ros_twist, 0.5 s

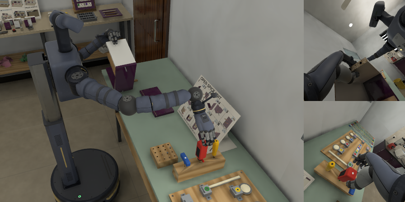R 563 -691 1114, 1 1 -100, 7 -100 0, 65, tips 15 7 125, 21 87 125, 4 87 125, -12 88 121, -28 89 109. L 395 229 1209, -3 -93 -37, 2 37 -93, 9, tips 15 -33 124, 24 -57 125, 7 -57 125, -10 -43 56, -22 -42 51. Base. Camera -46 -1446 2086, 31 72 -63, 92 -39 1

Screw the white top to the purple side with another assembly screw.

right_twist: {linear: {x: -0.005, y: -0.006, z: -0.095}, angular: {x: 0.00, y: 0.02, z: -0.03}}
right_gripper: {position: 0.065}
right_thumb: {thumb_x: 0.000, thumb_y: 0.000, thumb_z: 0.000}
right_index: {index_x: 0.000, index_y: 0.000, index_z: 0.000}
right_middle: {middle_x: 0.000, middle_y: 0.000, middle_z: 0.000}
right_ring: {ring_x: 0.000, ring_y: 0.000, ring_z: 0.000}
right_little: {little_x: 0.000, little_y: 0.000, little_z: 0.000}
left_twist: {linear: {x: 0.000, y: 0.000, z: 0.000}, angular: {x: 0.00, y: 0.00, z: 0.00}}
left_gripper: {position: 0.000}
left_thumb: {thumb_x: 0.000, thumb_y: 0.000, thumb_z: 0.000}
left_index: {index_x: 0.000, index_y: 0.000, index_z: 0.000}
left_middle: {middle_x: 0.000, middle_y: 0.000, middle_z: 0.000}
left_ring: {ring_x: 0.000, ring_y: 0.000, ring_z: 0.000}
left_little: {little_x: 0.000, little_y: 0.000, little_z: 0.000}
cmd_vel: {linear: {x: 0.000, y: 0.000}, angular: {z: 0.000}}
